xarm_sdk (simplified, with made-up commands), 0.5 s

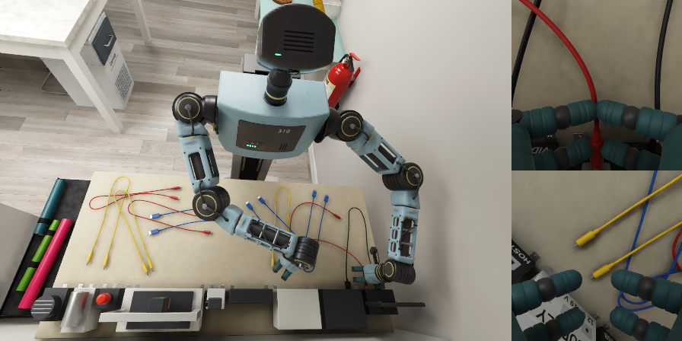R 444 115 100, 0 0 -100, -79 61 0, 21, tips 19 -19 109, 19 19 109, -19 19 109, -19 -18 109. L 483 442 25, -1 0 -100, 0 100 0, 0, tips 19 6 108, 19 -6 107, -19 -10 107, -19 11 107. Base. Camera 541 -111 984, -46 11 -88, -1 99 13
right.set_servo_cartesian([443.5, 115.0, 100.0, -179.8, 0.0, -127.5])
right.set_gripper_position(161)
right.move_thumb(18.6, -18.7, 109.0)
right.move_index(18.6, 18.7, 109.2)
right.move_middle(-18.6, 18.7, 109.2)
right.move_ring(-18.6, -18.4, 108.8)
left.set_servo_cartesian([483.0, 442.1, 25.3, -179.9, -0.4, -180.0])
left.set_gripper_position(0)
left.move_thumb(18.6, 6.3, 107.5)
left.move_index(18.6, -6.4, 107.3)
left.move_middle(-18.6, -10.4, 107.4)
left.move_ring(-18.6, 10.9, 107.5)
base.move(0.0, 0.0, 0.0)

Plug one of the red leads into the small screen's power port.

right.set_servo_cartesian([442.7, 115.2, 100.5, -179.8, 0.0, -127.5])
right.set_gripper_position(163)
right.move_thumb(18.6, -18.8, 109.1)
right.move_index(18.6, 19.5, 109.1)
right.move_middle(-18.6, 19.5, 109.1)
right.move_ring(-18.6, -19.1, 109.1)
left.set_servo_cartesian([493.6, 441.4, 25.6, -180.0, -0.4, -180.0])
left.move_thumb(18.6, 0.3, 103.0)
left.move_index(18.6, 3.2, 100.0)
left.move_middle(-18.6, -0.5, 100.5)
left.move_ring(-18.6, 0.9, 100.5)
base.move(-0.1, 0.0, 0.0)
